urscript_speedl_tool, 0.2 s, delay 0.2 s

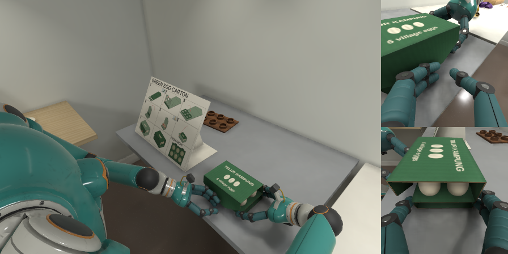R 170 617 491, -54 51 67, 76 -6 65, 108, tips 0 -64 146, 12 61 147, -12 61 147. L 41 618 483, 88 45 -12, -13 -1 -99, 17, tips 0 18 146, 12 -16 147, -12 -17 147. Base. Camera 644, -3 54 84, 100 6 0

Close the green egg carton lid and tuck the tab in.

speedl(in_tool([0.000, 0.000, 0.000, 0.00, 0.00, 0.00]), a=5) # right
rq_move(66) # right
set_thumb([0.000, 0.000, 0.000]) # right
set_index([0.000, 0.000, 0.000]) # right
set_middle([0.000, 0.000, 0.000]) # right
speedl(in_tool([0.001, -0.005, 0.001, 0.01, 0.04, 0.00]), a=5) # left
rq_move(217) # left
set_thumb([0.000, 0.000, 0.000]) # left
set_index([0.000, 0.000, 0.000]) # left
set_middle([0.000, 0.000, 0.000]) # left
set_base([0.000, 0.000, 0.00])
